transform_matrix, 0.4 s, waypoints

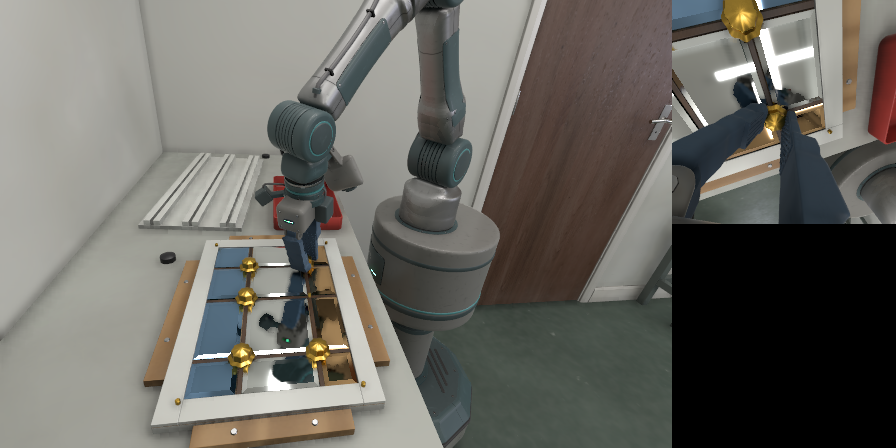R 381 258 35, -9 -17 -98, -49 -85 19, 22. Base. Camera 440 808 405, -17 -86 -48, -99 15 8
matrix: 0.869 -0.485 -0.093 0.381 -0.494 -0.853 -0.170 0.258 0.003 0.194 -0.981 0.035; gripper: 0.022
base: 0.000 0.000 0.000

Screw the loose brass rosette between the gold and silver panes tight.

matrix: 0.124 -0.973 -0.193 0.376 -0.992 -0.123 -0.019 0.265 -0.005 0.194 -0.981 0.035; gripper: 0.000
